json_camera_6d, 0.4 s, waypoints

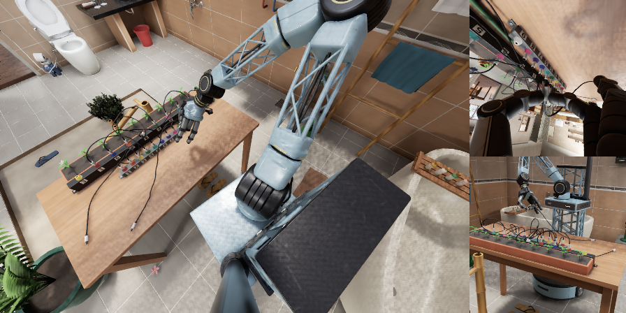R -276 -169 805, -67 41 62, 25 91 -33, 6, tips 0 -19 159, 30 94 176, 0 10 159, -30 95 176. Base. Camera 831, 0 -49 -87
{"arm": {"position": [-0.276, -0.169, 0.805], "rotation": [0.699, 0.060, 0.713, 0.255, 0.910, -0.326], "gripper": 0.006, "thumb": [0.000, -0.019, 0.159], "index": [0.030, 0.094, 0.176], "middle": [0.000, 0.010, 0.159], "ring": [-0.030, 0.095, 0.176]}, "base": [0.000, 0.000, 0.000]}

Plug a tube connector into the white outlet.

{"arm": {"position": [-0.319, -0.234, 0.848], "rotation": [0.459, 0.346, 0.818, 0.020, 0.917, -0.399], "gripper": 0.000, "thumb": [0.000, 0.006, 0.141], "index": [0.030, 0.094, 0.176], "middle": [0.000, -0.024, 0.130], "ring": [-0.030, 0.095, 0.176]}, "base": [0.000, 0.000, 0.000]}
